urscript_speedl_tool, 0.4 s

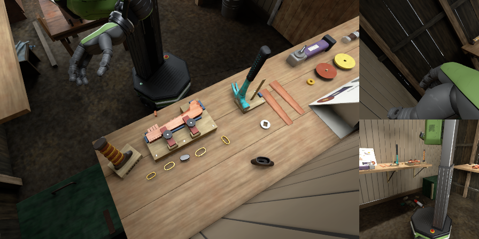R -202 382 299, 8 37 -92, -100 3 -8, 60, tips 49 28 123, 22 106 122, 4 100 127, -13 92 122. Base. Camera 1623, -1 90 43, 100 1 0

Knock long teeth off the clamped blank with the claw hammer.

speedl(in_tool([0.000, 0.000, 0.000, 0.00, 0.00, 0.00]), a=5)
rq_move(182)
set_thumb([-0.016, 0.120, -0.088])
set_index([0.005, 0.049, -0.037])
set_middle([0.001, 0.069, -0.037])
set_ring([-0.009, 0.090, -0.052])
set_base([0.000, 0.000, 0.000])
